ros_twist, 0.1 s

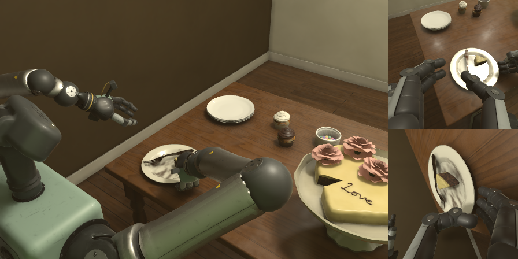R 527 -2 60, 35 68 -65, -30 -57 -76, 12, tips 0 22 104, 23 53 146, 0 52 146, -23 52 147. L 517 203 185, 73 -32 -61, -47 -88 -9, 27, tips 0 23 145, 23 -23 147, 0 -21 147, -23 -103 128. Camera -185 -699 891, 62 55 -56, 64 -77 -4

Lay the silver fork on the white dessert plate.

right_twist: {linear: {x: -0.042, y: -0.080, z: 0.090}, angular: {x: -0.12, y: 0.02, z: 0.00}}
right_gripper: {position: 0.009}
right_thumb: {thumb_x: 0.000, thumb_y: -0.006, thumb_z: -0.009}
right_index: {index_x: 0.000, index_y: 0.000, index_z: 0.000}
right_middle: {middle_x: 0.000, middle_y: -0.002, middle_z: 0.010}
right_ring: {ring_x: 0.000, ring_y: 0.000, ring_z: 0.000}
left_twist: {linear: {x: 0.000, y: 0.000, z: 0.000}, angular: {x: 0.00, y: 0.00, z: 0.00}}
left_gripper: {position: 0.027}
left_thumb: {thumb_x: 0.000, thumb_y: 0.000, thumb_z: 0.000}
left_index: {index_x: 0.000, index_y: 0.000, index_z: 0.000}
left_middle: {middle_x: 0.000, middle_y: 0.000, middle_z: 0.000}
left_ring: {ring_x: 0.000, ring_y: 0.000, ring_z: 0.000}
